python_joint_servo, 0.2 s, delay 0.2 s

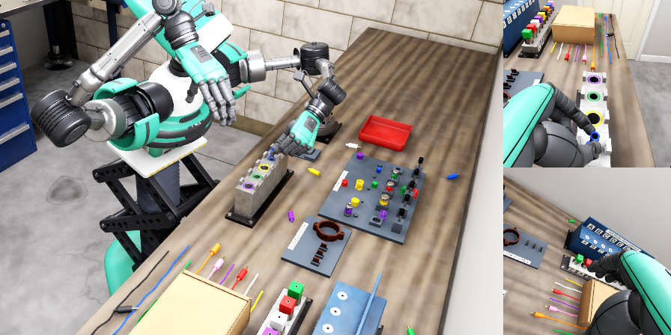R joints 153 58 -80 99 -80 109 -138, 430 -253 1239, 0 0 -100, 100 0 0, 96, tips 15 -12 123, 21 106 124, 4 106 125, -13 107 122, -28 104 102. L joints 117 51 -91 106 138 -59 3, 431 18 1006, -53 -34 -78, -53 85 0, 1, tips 15 -35 124, 16 -58 126, 6 -44 66, -10 -42 59, -22 -41 53. Torso joints 153. Base. Camera 1051 -952 1744, -48 67 -57, 78 62 7
right.servo_j([2.669, 1.021, -1.397, 1.725, -1.404, 1.897, -2.401])
right.gripper.move(0.096)
right.move_thumb(0.015, -0.012, 0.123)
right.move_index(0.021, 0.106, 0.124)
right.move_middle(0.004, 0.106, 0.125)
right.move_ring(-0.013, 0.107, 0.122)
right.move_little(-0.028, 0.104, 0.102)
left.servo_j([2.042, 0.893, -1.584, 1.855, 2.406, -1.038, 0.050])
left.gripper.move(0.001)
left.move_thumb(0.015, -0.035, 0.124)
left.move_index(0.016, -0.058, 0.126)
left.move_middle(0.006, -0.044, 0.066)
left.move_ring(-0.010, -0.042, 0.059)
left.move_little(-0.022, -0.041, 0.053)
torso.move(0.153)
base.move(0.000, 0.000, 0.000)

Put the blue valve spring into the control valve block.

left.servo_j([2.007, 0.900, -1.591, 1.865, 2.385, -1.017, 0.029])
left.gripper.move(0.000)
left.move_thumb(0.016, -0.039, 0.123)
left.move_index(0.017, -0.053, 0.124)
left.move_ring(-0.011, -0.042, 0.059)
left.move_little(-0.021, -0.041, 0.052)
